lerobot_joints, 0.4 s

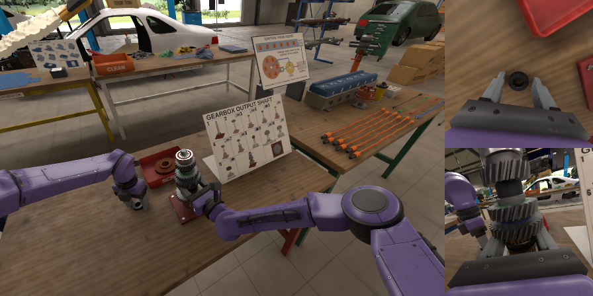R joints 89 12 59 93 -53 57 120, 578 143 120, 72 69 3, 69 -72 0, 58. L joints 111 51 48 88 83 77 1, 549 340 15, 0 0 -100, -11 -99 0, 57. Torso joints 670. Base. Camera 139 4 619, 79 3 -62, 4 -100 0
{"right_j1.pos": 89.5, "right_j2.pos": 12.0, "right_j3.pos": 59.2, "right_j4.pos": 93.3, "right_j5.pos": -52.5, "right_j6.pos": 57.1, "right_j7.pos": 119.7, "right_grip.pos": 61, "left_j1.pos": 110.8, "left_j2.pos": 51.4, "left_j3.pos": 47.6, "left_j4.pos": 87.8, "left_j5.pos": 83.1, "left_j6.pos": 76.9, "left_j7.pos": 0.7, "left_grip.pos": 60, "t1.pos": 670.1, "forward.pos": 0.0, "left.pos": 0.0, "turn_left.pos": 0.0}

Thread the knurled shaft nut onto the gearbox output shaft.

{"right_j1.pos": 89.1, "right_j2.pos": 12.2, "right_j3.pos": 59.1, "right_j4.pos": 93.6, "right_j5.pos": -53.8, "right_j6.pos": 58.0, "right_j7.pos": 119.6, "right_grip.pos": 46, "left_j1.pos": 110.9, "left_j2.pos": 51.5, "left_j3.pos": 47.6, "left_j4.pos": 88.0, "left_j5.pos": 83.0, "left_j6.pos": 76.9, "left_j7.pos": 0.8, "left_grip.pos": 60, "t1.pos": 670.2, "forward.pos": 0.3, "left.pos": 0.0, "turn_left.pos": 0.0}
